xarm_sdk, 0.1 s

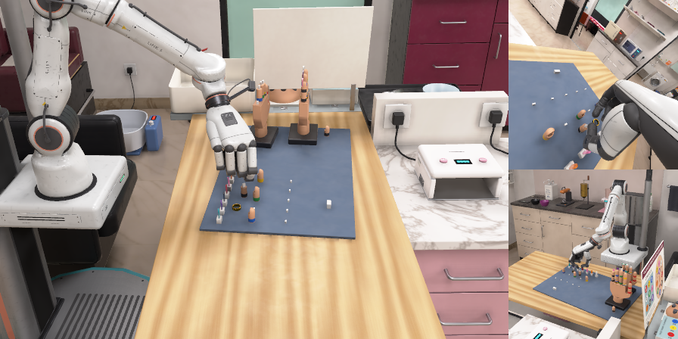R 571 -55 66, 5 -7 -100, 46 -88 8, 5, tips 24 48 153, 25 86 156, 9 62 104, -14 57 93, -30 56 84. Base. Camera 714 -1308 823, -8 86 -50, 100 8 -2
arm.set_servo_cartesian([571.1, -55.3, 66.3, 175.5, -0.5, 27.8])
arm.set_gripper_position(31)
arm.move_thumb(24.5, 47.6, 153.5)
arm.move_index(25.3, 86.3, 155.9)
arm.move_middle(8.6, 61.5, 103.9)
arm.move_ring(-14.0, 57.4, 92.7)
arm.move_little(-30.3, 55.6, 84.2)
base.move(0.0, 0.0, 0.0)

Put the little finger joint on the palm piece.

arm.set_servo_cartesian([571.1, -55.8, 64.2, 175.5, -0.5, 29.8])
arm.set_gripper_position(25)
arm.move_thumb(24.6, 48.0, 153.4)
arm.move_index(25.7, 84.5, 155.6)
arm.move_middle(8.8, 61.6, 105.2)
arm.move_ring(-14.5, 57.4, 93.4)
arm.move_little(-29.8, 55.6, 83.4)
base.move(0.1, 0.1, 0.0)
